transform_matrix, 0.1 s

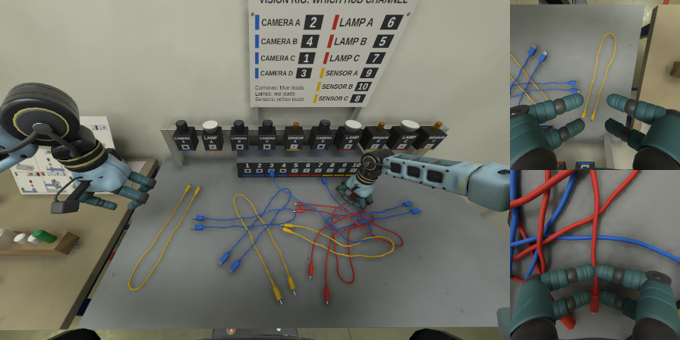R 511 -378 -9, -1 0 -100, 82 57 -1, 0, tips 19 -7 108, 19 8 108, -19 12 108, -19 -11 107. L 346 287 236, -1 0 -100, 0 100 0, 25, tips 19 21 109, 19 -21 109, -19 -21 109, -19 21 109. Base. Head 0 47. Camera 133 0 574, 68 0 -73, 0 -100 0
right matrix: -0.567 0.824 -0.008 0.511 0.824 0.567 0.000 -0.378 0.005 -0.006 -1.000 -0.009; gripper: 0.000; thumb: 0.019 -0.007 0.108; index: 0.019 0.008 0.108; middle: -0.019 0.012 0.108; ring: -0.019 -0.011 0.107
left matrix: -1.000 0.002 -0.007 0.346 0.002 1.000 -0.001 0.287 0.007 -0.001 -1.000 0.236; gripper: 0.025; thumb: 0.019 0.021 0.109; index: 0.019 -0.021 0.109; middle: -0.019 -0.021 0.109; ring: -0.019 0.021 0.109
base: 0.000 0.000 0.000
head: 0.000 0.815

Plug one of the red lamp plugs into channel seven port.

right matrix: -0.567 0.823 -0.007 0.511 0.824 0.567 0.000 -0.378 0.004 -0.006 -1.000 -0.006; thumb: 0.019 0.005 0.098; index: 0.019 -0.009 0.093; middle: -0.019 -0.005 0.093; ring: -0.019 0.005 0.093
left matrix: -1.000 0.003 -0.007 0.345 0.003 1.000 -0.001 0.287 0.007 -0.001 -1.000 0.237; gripper: 0.026; ring: -0.019 0.020 0.109
